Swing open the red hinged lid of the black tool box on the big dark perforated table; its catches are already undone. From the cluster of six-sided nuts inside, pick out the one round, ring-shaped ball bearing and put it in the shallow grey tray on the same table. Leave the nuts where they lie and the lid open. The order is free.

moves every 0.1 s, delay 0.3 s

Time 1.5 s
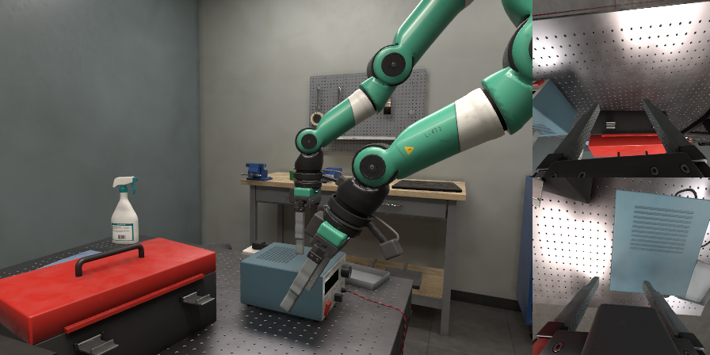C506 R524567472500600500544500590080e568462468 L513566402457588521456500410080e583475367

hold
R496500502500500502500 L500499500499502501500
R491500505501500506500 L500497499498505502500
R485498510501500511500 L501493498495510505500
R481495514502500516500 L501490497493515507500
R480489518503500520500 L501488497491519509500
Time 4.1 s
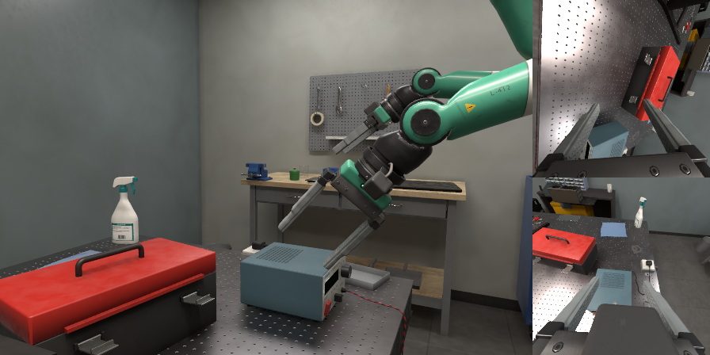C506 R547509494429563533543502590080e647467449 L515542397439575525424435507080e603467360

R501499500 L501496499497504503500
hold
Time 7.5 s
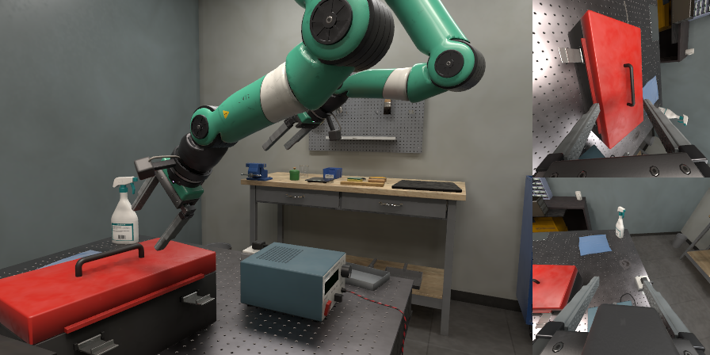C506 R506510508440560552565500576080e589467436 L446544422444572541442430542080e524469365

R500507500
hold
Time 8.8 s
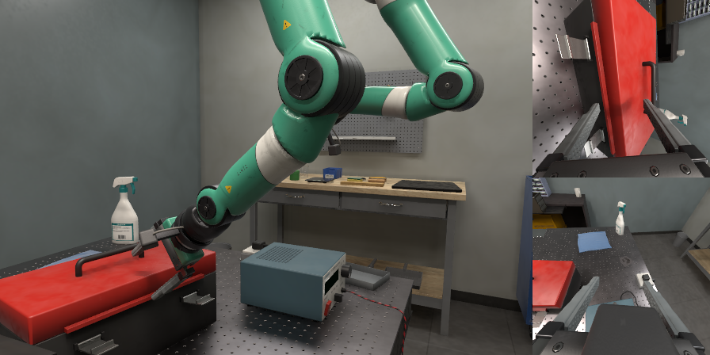C506 R506517508440560552565500576080e589477436 L443567424436561547450421536080e517483370

L490497507
L495489503
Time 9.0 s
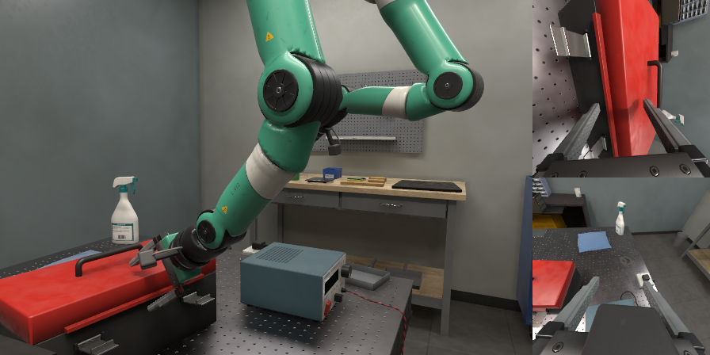C506 R506517508440560552565500576080e589477436 L441572426434557549454418533080e511486374

L497482502
L496471502
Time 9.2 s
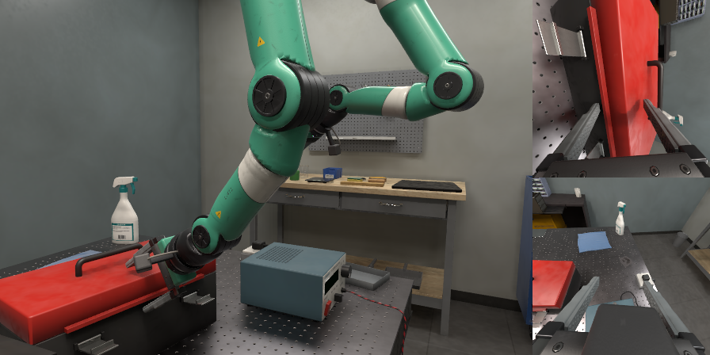C506 R506517508440560552565500576080e589477436 L438573428433556549455417533080e508488377

L494461504500500500500
L490451507500500499500
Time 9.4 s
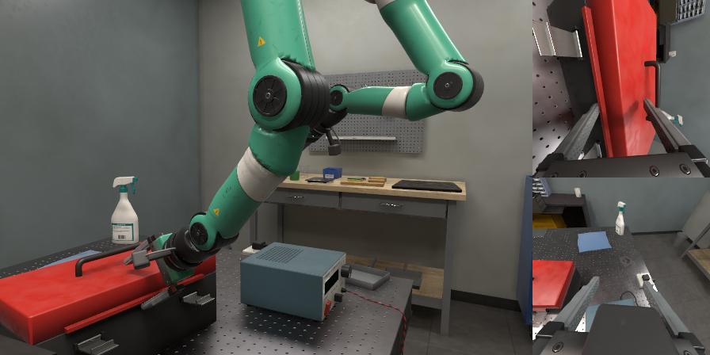C506 R506517508440560552565500576080e589477436 L438571428433556549455417533080e508488377

L486445510499500499500
L480443514
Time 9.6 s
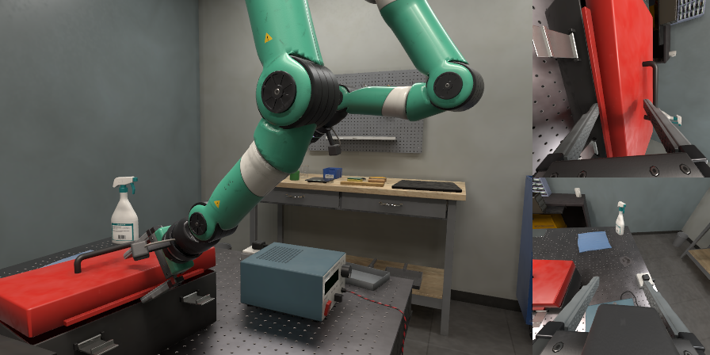C506 R506517508440560552565500576080e589477436 L437567428434557548454418533080e510487375

L476444518499500500490
L470451522499500499500
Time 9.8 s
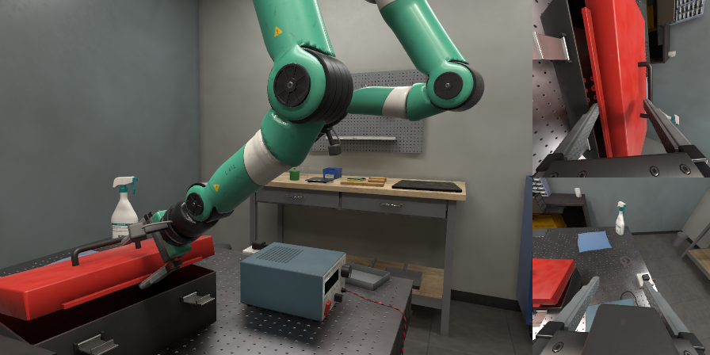C506 R506517508440560552565500576080e589477436 L436560429434558548453419534080e514485372

L464458527499500499477
L458467531499500498500
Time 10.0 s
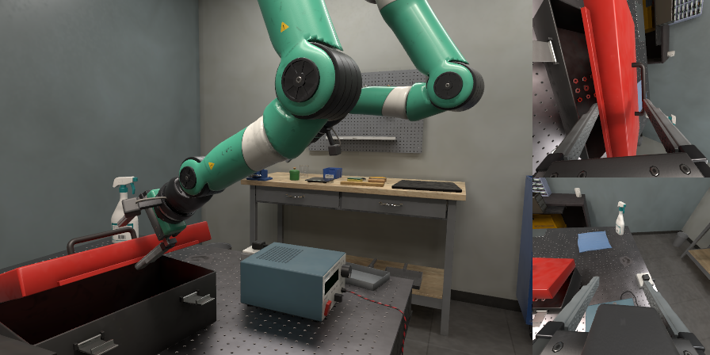C506 R506517508440560552565500576080e589477436 L434551431435559548452419535080e516484371

L455475534498500497491
L454481534498500497500
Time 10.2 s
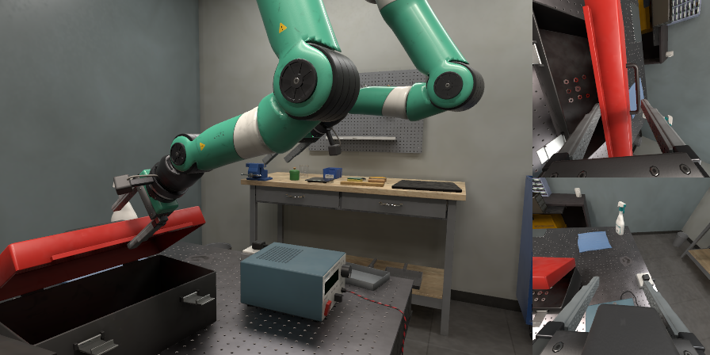C506 R506517508440560552565500576080e589477436 L429543434435560547452420536065e516484371

L453485535497500496497
L453488535497500496500
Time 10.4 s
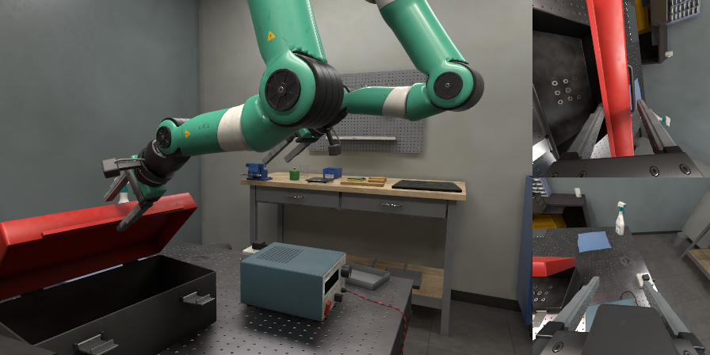C506 R506517508440560552565500576080e589477436 L423538439436561547451421536050e512486374

L453489535497500496496
L454491534497500496500
